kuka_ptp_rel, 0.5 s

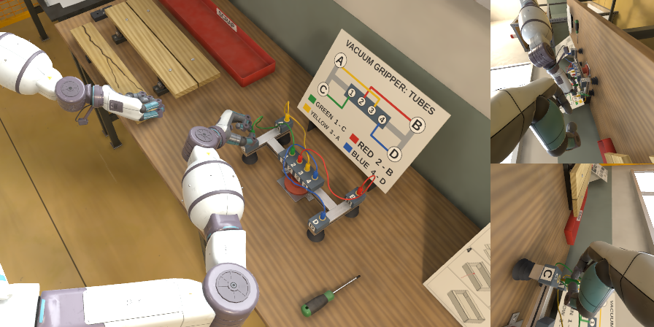R joints 83 25 -89 95 4 -53 10, 840 54 140, 80 -34 -50, 39 92 1, 0, tips 26 43 133, 27 71 135, 9 56 78. L joints 108 78 -124 129 -30 -29 41, 635 294 194, 89 20 -42, -26 96 -10, 10, tips 24 -37 133, 26 -79 135, 9 -54 93. Torso joints 533. Camera 321 -635 1229, 32 46 -83, 82 -57 0

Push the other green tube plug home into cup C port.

R: PTP_REL {A1 -0.73, A2 -0.19, A3 0.03, A4 -0.57, A5 -0.82, A6 0.41, A7 0.25}
L: PTP_REL {A1 -0.02, A2 -0.04, A3 0.02, A4 -0.07, A5 -0.01, A6 0.04, A7 0.05}
L: GRIP(9.7)
